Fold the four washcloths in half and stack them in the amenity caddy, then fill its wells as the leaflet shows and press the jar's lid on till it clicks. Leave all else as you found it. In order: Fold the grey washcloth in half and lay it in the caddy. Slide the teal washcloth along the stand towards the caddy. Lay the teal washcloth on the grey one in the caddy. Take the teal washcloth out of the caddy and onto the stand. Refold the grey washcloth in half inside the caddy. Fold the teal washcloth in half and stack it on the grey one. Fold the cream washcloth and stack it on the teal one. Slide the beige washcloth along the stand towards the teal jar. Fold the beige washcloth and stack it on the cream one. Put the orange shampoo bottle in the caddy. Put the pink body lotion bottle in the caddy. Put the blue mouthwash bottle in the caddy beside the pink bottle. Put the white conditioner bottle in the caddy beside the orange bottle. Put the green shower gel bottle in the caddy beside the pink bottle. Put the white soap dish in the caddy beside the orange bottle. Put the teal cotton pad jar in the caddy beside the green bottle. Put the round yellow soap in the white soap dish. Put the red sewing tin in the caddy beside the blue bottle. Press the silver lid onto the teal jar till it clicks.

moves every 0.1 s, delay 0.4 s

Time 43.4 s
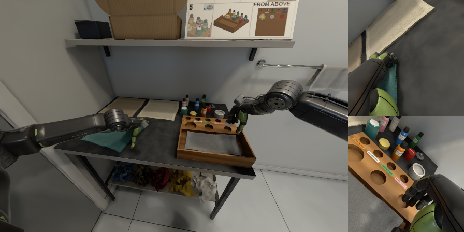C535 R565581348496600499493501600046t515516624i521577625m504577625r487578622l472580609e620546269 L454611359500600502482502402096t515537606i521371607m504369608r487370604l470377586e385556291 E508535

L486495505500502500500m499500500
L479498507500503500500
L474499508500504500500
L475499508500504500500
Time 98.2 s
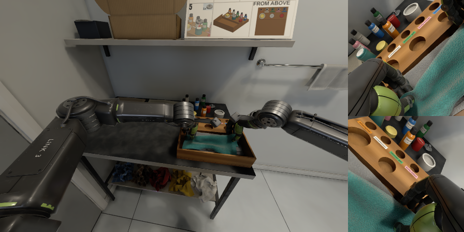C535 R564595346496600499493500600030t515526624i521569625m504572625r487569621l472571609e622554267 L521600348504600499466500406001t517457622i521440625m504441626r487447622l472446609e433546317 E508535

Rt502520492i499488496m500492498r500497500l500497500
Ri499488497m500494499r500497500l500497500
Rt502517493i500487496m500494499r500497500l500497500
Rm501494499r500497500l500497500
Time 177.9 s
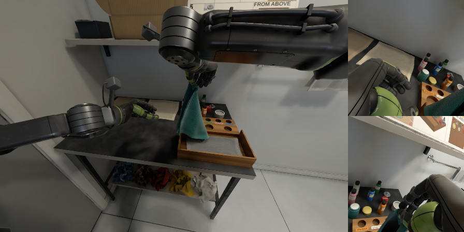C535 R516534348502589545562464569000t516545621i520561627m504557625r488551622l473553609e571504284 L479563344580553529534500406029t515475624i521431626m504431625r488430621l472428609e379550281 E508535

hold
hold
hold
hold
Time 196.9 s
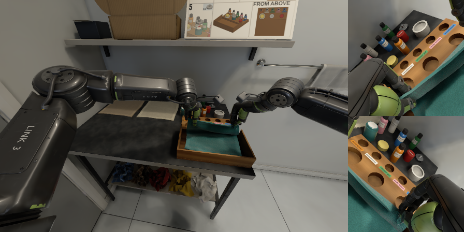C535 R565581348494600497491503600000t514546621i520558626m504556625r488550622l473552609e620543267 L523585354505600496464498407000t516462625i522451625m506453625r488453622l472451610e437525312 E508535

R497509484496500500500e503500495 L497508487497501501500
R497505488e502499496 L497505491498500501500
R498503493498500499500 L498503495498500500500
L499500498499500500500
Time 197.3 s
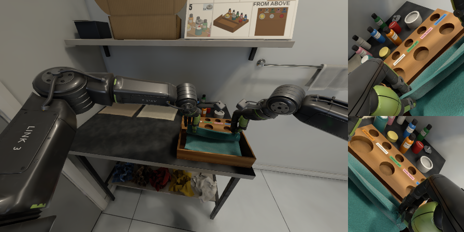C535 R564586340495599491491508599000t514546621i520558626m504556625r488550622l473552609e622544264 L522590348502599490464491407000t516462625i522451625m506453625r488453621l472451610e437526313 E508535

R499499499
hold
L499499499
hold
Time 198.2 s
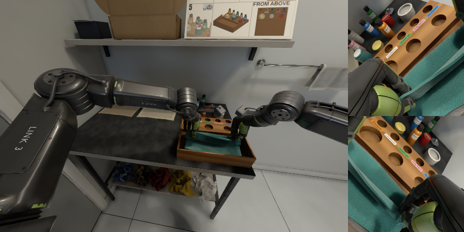C535 R563589335495599487491512599000t514546621i520558626m504556625r488550622l473552609e623544263 L521593344501599487464488407000t516462625i522451625m506453625r488453622l472451610e436527313 E508535

R498509492498499500500 L498508494498500501500
R499503496499500499500t504518491i500484494m501494497r500502500l499502500 Lt503468485i497516492m499507496r500498500l500498500
R499499498t502503498i501495497m501502499r499508501l499507501 Lt501485493i499500499m499495499r499490501l498491501
Rt501484502i501509499m500512500r500516501l498517501 L499498499t499508498i500486500m498482500r499477502l498480501
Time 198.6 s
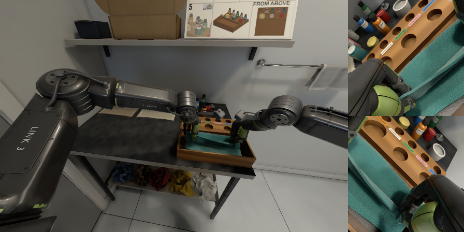C535 R563594332495598483490516598000t514546621i520558626m504556625r488550622l473552609e623545263 L521597342500599483464484408000t516462625i522451625m506453625r488453622l472451610e437528313 E508535

Rt500475503i500514499r500519500l499518500 Lt499518500i500481501m499478501r499474502l500479500
Rt500473503i500515500m500514500l501514499 Lt499521500i498482499m499482500r501483500
Rt500485502i500509501m500508501r500508499l501508499 Lt500514501i499487499m500488500r501494498
Rt500495500i500503500m500504500 Lt500504500i499495499m500495500l501495499
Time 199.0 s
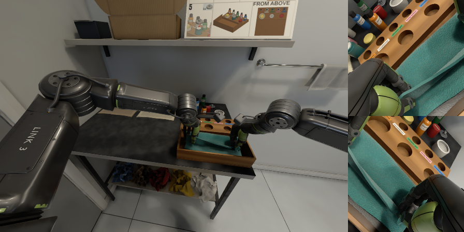C535 R563595331496598483490517598000t515544621i521559625m504560625r487558622l472560610e623546263 L521598341499598482464483408000t516460624i522446626m505447625r487443623l470443610e437528313 E508535

Rt500501500 Lm500498500
Ri500499500
hold
R499495500501500500500 L499495499
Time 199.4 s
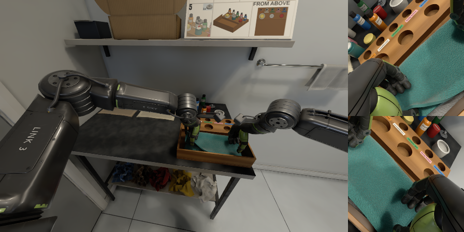C535 R563595331496598483490517598038t515520624i521573625m504573626r487572621l472574609e623546263 L521598341499598482464483408038t515480624i521427625m504427625r487427622l472428610e437528313 E508535

R499489501503500501500 L499488499502500499500
R500482502504500501500 L499482499505500498500
R500478503506501500500 L498477497506499497500
R500477503507501500500 L498475497506499497500
R499478503507500500500 L498476497507500497500
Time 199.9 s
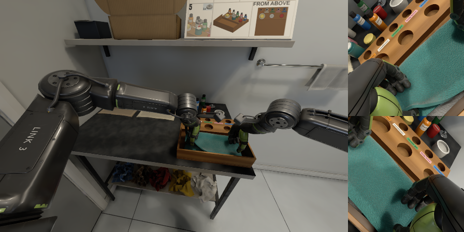C535 R563594331496599484490516598036t515521624i521572625m504572625r487573621l472575609e623545262 L521596341499598482464483408037t515479624i521427625m504427625r487427621l472425609e437527313 E508535

R500482503507500501500 L499480497507500498500
R500488502506500501500 L498486498505499498500
R500492501 L499492498
L499496499501500499500
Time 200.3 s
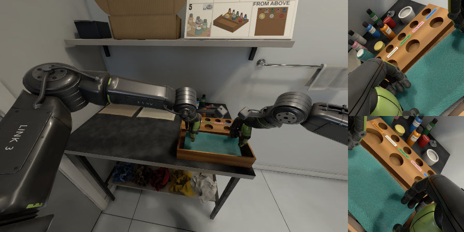C535 R563585333495600493491507599036t515521624i521572625m504572625r487573621l472575609e624543260 L521587341503600491464493407037t515479624i521427625m504427625r487427621l472425609e434522310 E508535

hold
hold
hold
B503501500
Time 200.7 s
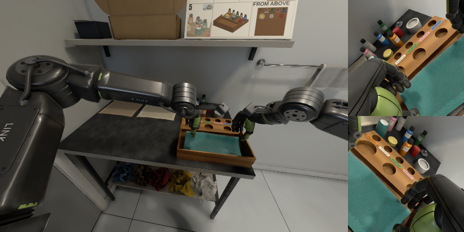C535 R563580334493600499491500600036t515521624i521572625m504572625r487573621l472575609e625543259 L521582340506600497464500407037t515479624i521427625m504427625r487427621l472425609e433520309 E508535

B514506500
B528512499
R497501505500500499500 B538517499
B539517499
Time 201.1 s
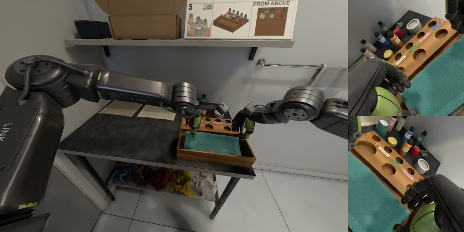C535 R563580334493600499491500600036t515521624i521572625m504572625r487573621l472575609e625543260 L521582340506600498464500407037t515479624i521427625m504427625r487427621l472425609e432520310 E508535

B531514499
B515507500
hold
hold
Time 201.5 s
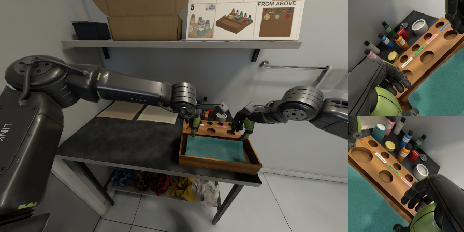C535 R563580335494600500491500600036t515521624i521572625m504572625r487573621l472575609e624543262 L520582341506600498464500407037t515479624i521427625m504427625r487427621l472425609e431520312 E508535

hold
hold
hold
hold
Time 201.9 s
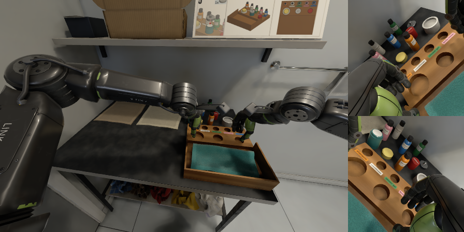C535 R563580333494600500491500600036t515521624i521572625m504572625r487573621l472575609e625543258 L521582339506600498464500407037t515479624i521427625m504427625r487427621l472425609e433519308 E508535

hold
hold
hold
R487499502t500499500i500501500m500501500r500501500l500501500 L487499502t500501500i500499500m500499500r500499500l500499500
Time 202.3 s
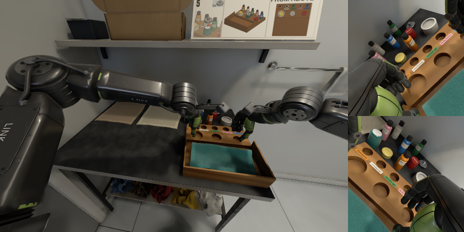C535 R563581335494600499491500600036t515521624i521572625m504572625r487573621l472575609e625543259 L521582340506600498464500407037t515479624i521427625m504427625r487427621l472425609e433520309 E508535

R473499504t500497500i500502500m500503500r500503500l500503500 L473500504t500502500i500498500m500498500r500497500l500498500
R459499508 L459500508
R452499511t500497500i500503500m500503500r500503500l500503500 L452500511t500503500i500497500m500497500r500497500l500497500
R450500513e470492538 L451500513
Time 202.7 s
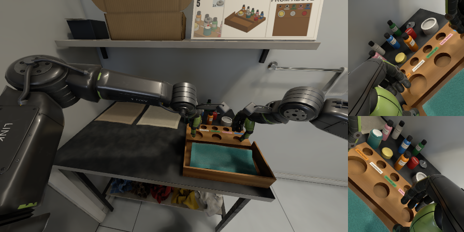C535 R563580335494600500491500600036t515521624i521572625m504572625r487573621l472575609e624543261 L520582340506600498464500407037t515479624i521427625m504427625r487427621l472425609e431520309 E508535

R452500515t500498500i500502500m500502500r500502500l500502500e467491536 L453501515t500503500i500498500m500498500r500498500l500498500
R455501517e467492532 L455501517
R457501519t500498500i500501500 L456501519i500499500m500499500l500499500
R458501521 L458501521
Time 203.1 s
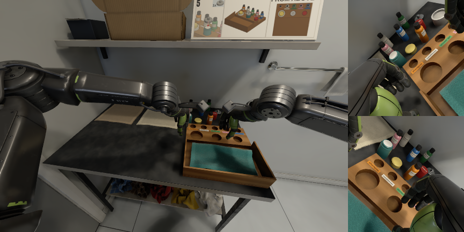C535 R546581338494600499491500600042t515519624i521575625m504575625r487576621l472578609e614540275 L503582344506600498464500407042t515481624i521425625m504425625r487424622l472422609e413523305 E508535

R460502522 L461501523e478510488
R461503525 L461503526e482509489
R461504528 L461504528e485510491
R461507531 L461507531501500500500
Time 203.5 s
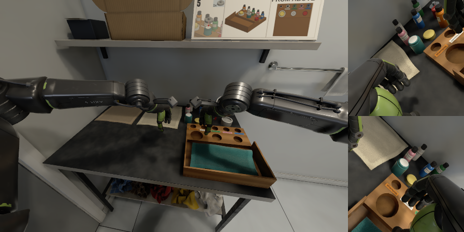C535 R526581346495600499491500600045t515517624i521577625m504577625r487577621l472579609e598538289 L484583352506600498464500407045t515484624i521423625m504423625r487422621l472421609e400529298 E508535

R463509534 L463509534
R470513535502500500500 L469512535
R478515533 L478514534501500500500
R488519529e470511506 L488518530
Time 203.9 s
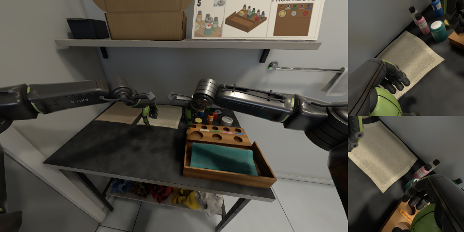C535 R509583358495600499491501600046t515516624i521577625m504577625r487577621l472579609e579539298 L467585364506600498464500407046t515484624i521423625m504423625r487422621l472421609e393534294 E508535

R496521523e479513504 L495520525
R501519517 L499519518
R503515511 L501514511
R502507505 L501507505
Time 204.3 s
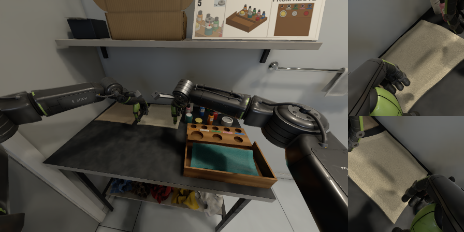C535 R496590372495600499491500600046t515516624i521577625m504577625r487577621l472579609e563544303 L454591379507600498464501407046t515484624i521423625m504423625r487422621l472421609e395539298 E508535

hold
hold
hold
R501499499
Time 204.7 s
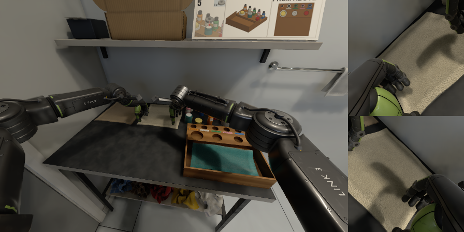C535 R496598379494600500491500600046t515516624i521577625m504577625r487577621l472579609e559549303 L454599386506600498464501407046t515484624i521423625m504423625r487422621l472421609e399542301 E508535

L501499499
R502499499 L502499499
R502499499 L504499499
R502499499
L502499499501500500500
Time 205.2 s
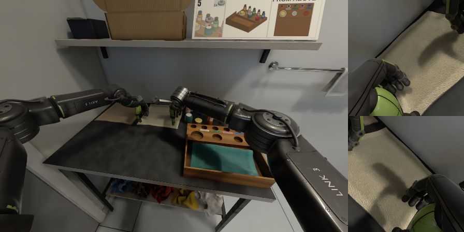C535 R496598380494600500491499600046t515516624i521577625m504577625r487577621l472579609e559549304 L453600386506600499464501407046t515484624i521423625m504423625r487422621l472421609e399542301 E508535

hold
hold
R501507501 L499505501
R500515503501500500500 L499512503499500500500
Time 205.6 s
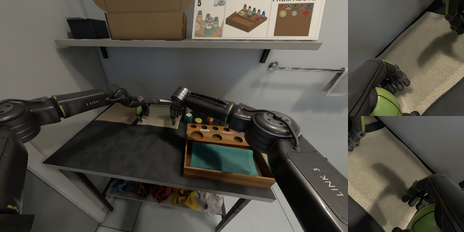C535 R496598380494600500491499600046t515516624i521577625m504577625r487577621l472579609e559549303 L454600386507600499464501407046t515484624i521423625m504423625r487422621l472421609e399542301 E508535

R500516502 L500513502
R501511500 L501510500
R501506498 L501506499
R501504498 L501504499
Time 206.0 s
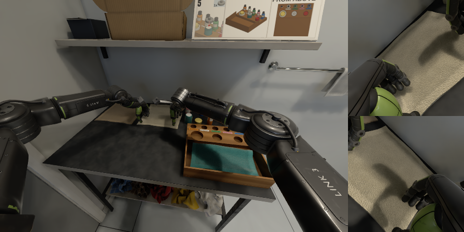C535 R496601381494600501491499600046t515516624i521577625m504577625r487577621l472579609e558551304 L454603387507600499464501407046t515484624i521423625m504423625r487422621l472421609e399544302 E508535

hold
hold
Rr500496500l500496500 L500501499t500499500r500504500l501504500
Rt501511499i500494499m500497500r500495500l500495500 L500502499501500500500t501488499i500505500m500502500r500505500l501505500
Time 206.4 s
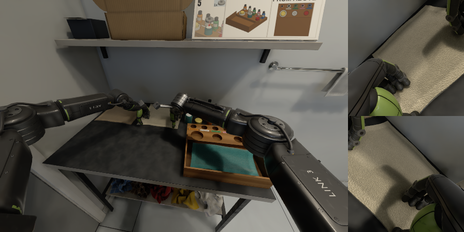C535 R496605381494600501491498600046t515517624i521577625m504577625r487577621l472579609e559553304 L454606388507600499464501407046t515484624i521423625m504423625r487422621l472421609e400545303 E508535

Rt502523496i500488498m500494499l500495500 Lt502477495i500511498m500505499r500505500
R500502499t503532491i500483497m501491498r500497500 Lt503467491i500517497m500509499r500503500l500503500
Rt502529491i499486497m501490498r500496500l500496500 Lt502473491i500515497m500511498r500504500l500504500
Rt501514495m500491498r500494500l500494500 Lt501488496r500505500l500505500
Rt499498502i500497500m500493500r500494500l500493500 L500500497t499502502i500503500m500507499r500507500l500507500
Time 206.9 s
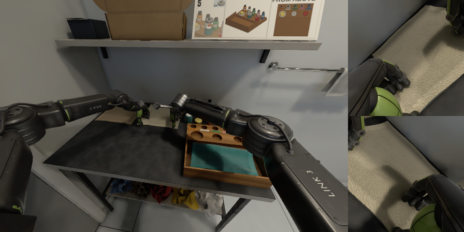C535 R496605381494600501491498600042t515519624i521575625m504577625r487574621l472576609e558553304 L454606388507600500464502407041t515480624i521425625m504423625r487426622l473425609e400546303 E508535

Rt499493504i500498501r500494500l500494500 Lt499506504i500502501m500504501r500507500l500506500
Rt499493504i500499501m500497501l500497500 Lt499507503i500501500r500505500
Rt499490504i500503501m500499501r500500501l500501500 Lt499510503i500497501m500500501r500501500l500499500
Rt499487503i500506501m500500501r500504500l500504500 Lt499514503i500494501m500498500r500497500l500496500
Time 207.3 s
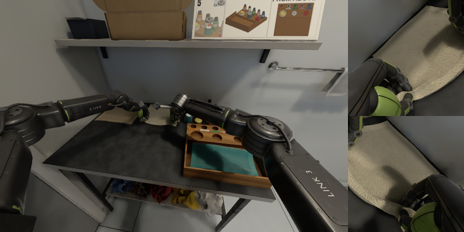C535 R496605381494600502491498600006t517545618i520563623m504569624r487569622l472570609e558553304 L454607388507600500464503407005t517454618i521437623m504432623r487430622l473429609e399546302 E508535

Rt499487502i501507501l500505500 L500501498t499514503i500493502m500498501l500495500
Rt499488502i501506501 Lt499511502m500498501r500496500
Rt500490502r500502500 Lt499509502i500496501
Rt500501501i500499500m500499500r500495500l500495500 Lt500499501i500501500m500500501r500505500l500506500
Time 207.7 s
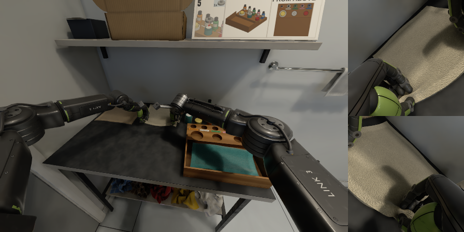C535 R496605381494600502491498600014t516537622i520563624m504568625r487565622l472567609e558553304 L454606388507600500464502407013t516463622i521437624m504433625r487434622l473433609e399546302 E508535

Rt501512498i499493499m500497499 Lt501491499i500505499m500502500
Rt502521494i499489497m500494498l500495500 Lt501483496i500509498m500504499
Rt502523492i499488497m500493498l500497500 Lt501482495i500509498r500504500l500503500
Rt502521491i500489496m500491497r500498500l500497500 Lt502479492i500511497m500508498l500502500
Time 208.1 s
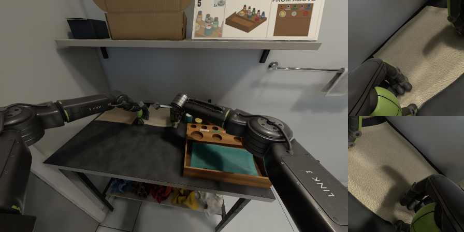C535 R496605382494600502491498600026t515527624i521569625m504569625r487569622l472571609e558553304 L454606388507600500464502407025t515472624i521432625m504432625r487431622l473429609e399546303 E508535

Rt502515493i500490497m500492498r500498500 Li499509497r500503500l500502500
Rt502515493i500489497m500492498r500498500 Lt502484492i499511496m501508498r500503500l500502500
Rt502516493r500498500l500498500 Lt502483492i499512496m501507498l500502500
Ri500488496m500492498r500497500 Li500513496m500507498r500503500l500502500
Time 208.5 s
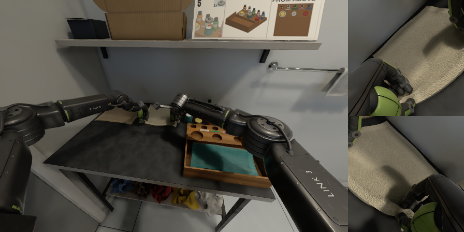C535 R496605381494600502491498600006t516543620i520561624m504566624r487563622l472565609e558553304 L454606388507600500464502407006t516458621i521440624m504434625r487437622l472436609e400546302 E508535

Rt502517492i499487496m500492498l500498500 Lt502483492i500514496l500502500
Rt502518492r500497500l500498500 Lt502482491m500506498r500503499l500502500
Rm501492498 Li499515495m500507498r500503499l500502500
Ri500486495m501491497r500498500l500498500 Lt502481491r500503499l500502500
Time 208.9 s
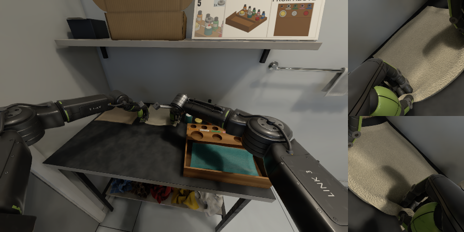C535 R496605381494600502491498600003t517544621i521561624m504564624r487560622l473562609e558553304 L454606388507600500464503407001t516456621i521440624m504439624r487440622l472439609e399546302 E508535

Rt502519491i500485495r500498500 Li499516494
Rm500491497 Lm501507498r500502500l500502500
Rl500499500 Lt502480491
R501500497t502520490i499484494m500491497 L499500498t502480490i498517494
R501497497r500499500l500499500 L500497498m500508497r500501500
R501492497m500491497 L500492497t502480490r500502500l500501500
R501486496r500499500 L500486495i499518493m500508497
R500482493l500499500 L500482493t503479489l500501500e497490496
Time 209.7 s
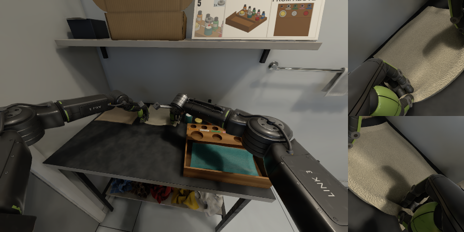C535 R496605381494600502491498600003t517544621i521561625m504562625r487557622l473559609e558553304 L454606388507600500464503407000t517455621i522440625m504440625r487444622l472443609e399546302 E508535

R500481490m501492497r500499500 L499480490i499519493
R500484491 L499484490r500501500
R500492494t502521490 Lm501507497l500501500
R500497498m500492497 L501497499
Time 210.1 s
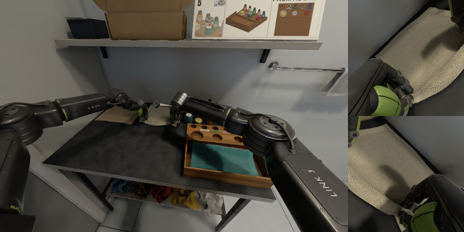C535 R496601380494600501491498600002t516544621i520561625m504561625r487557622l473558609e560551303 L454603386507600499464502407000t516455621i521440626m504442624r487446622l472444609e398543301 E508535

Ri500483494
Rr500499500 Lt502478489
Rm500491496l500499500
Rt502522489 Lm500507497
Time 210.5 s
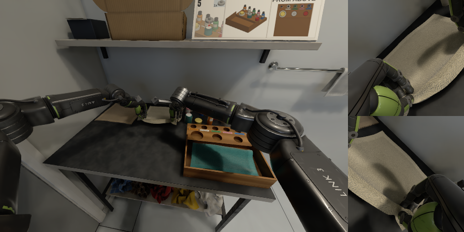C535 R496597377494600501491498600002t516544621i520561625m504561625r487556622l473557609e561549304 L453598384507600500464502407000t516455622i522440626m504442624r487447622l472445609e397541300 E508535

hold
hold
Lr500501500
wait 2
Rr500499499
hold
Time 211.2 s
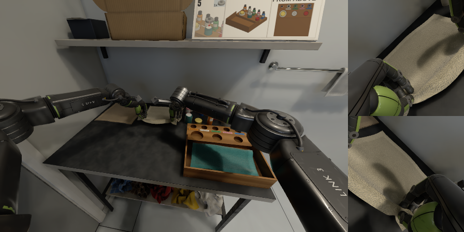C535 R496597377494600501491498600002t516544622i521561625m503560625r487555622l473556609e561549303 L453598384507600499464502407000t516455622i522440626m504442625r487448622l472445609e397541299 E508535

R500497495 L500497495
R498493488499500500500 L499493487499500500500
R497487480 L498487478
R496482472 L498481470
R496478469499500500500 L498476468499500501500
R497475472i499482493 L498473470
R498472474 L499471473
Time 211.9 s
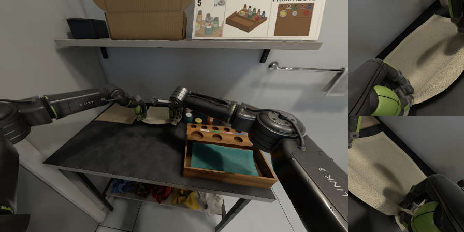C535 R495595374494600500491499600002t516544622i521561625m503560625r487554621l473556609e563547303 L453597381507600499464501407000t516455622i522440626m504442625r487448622l472445609e394540296 E508535

R498468476 L499469476
R499465478e503478494 L499466478e493489487
R500464480 L500463480e495487488
R502462482 L502462481
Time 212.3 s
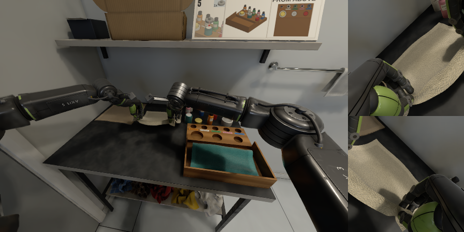C535 R493586362495600500491499600002t516544622i521561625m503560625r487554621l473556609e567541302 L452586368506600498464501407000t516455622i522440626m504442625r487448622l472445609e387537289 E508535

R504461485499500501500 L504462484
R507461487 L507461487
R510460489 L510460489
R513462489 L513462489
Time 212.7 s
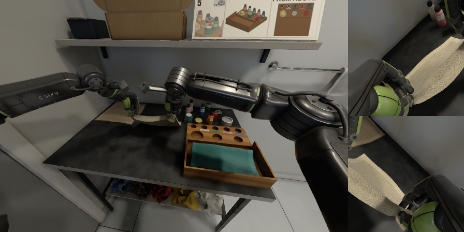C535 R493571354495600500491499600002t516544622i521561625m503560625r487554621l473556609e569531299 L451572360507600498464501407000t516455622i522440626m504442625r487448622l472445609e385532284 E508535

R515466487 L515466487e509482500
R518470485 L518469485e510481500
R523472484 L523472484e512482502
R529475483 L529475482e515482504
